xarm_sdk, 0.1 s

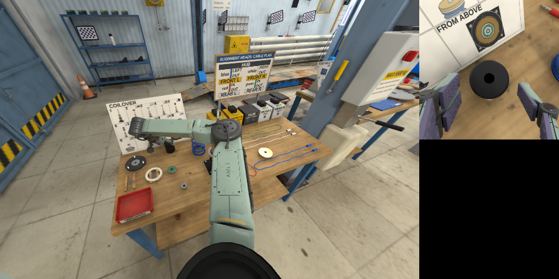R 730 439 89, 57 3 -82, 5 -100 0, 75. Base. Head 17 41. Camera 236 25 624, 72 22 -65, 30 -96 0
arm.set_servo_cartesian([729.8, 438.9, 89.3, -179.8, -34.9, 2.8])
arm.set_gripper_position(529)
base.move(0.0, 0.0, 0.0)
head.move(17.2, 40.9)

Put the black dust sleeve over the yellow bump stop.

arm.set_servo_cartesian([746.6, 438.9, 65.3, -179.7, -35.0, 2.8])
head.move(17.0, 40.9)
